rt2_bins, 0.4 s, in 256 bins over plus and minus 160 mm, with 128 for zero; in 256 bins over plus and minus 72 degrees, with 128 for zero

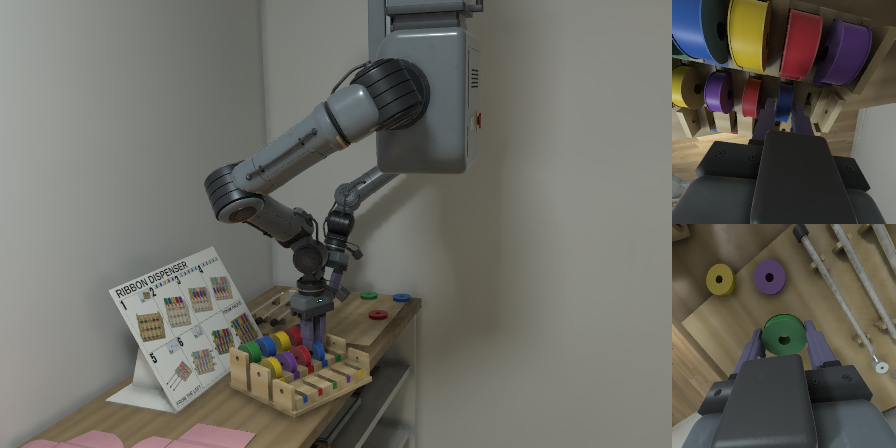R 373 -368 97, 18 33 -93, 87 -49 0, 57. L 275 2 92, 0 0 -100, -47 -88 0, 26. Base. Camera -230 1409 677, 29 -94 -20, -96 -29 -3

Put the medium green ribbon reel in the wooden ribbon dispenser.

0 110 193 141 152 115 126 127 136 111 160 120 132 128 158 128 128 128
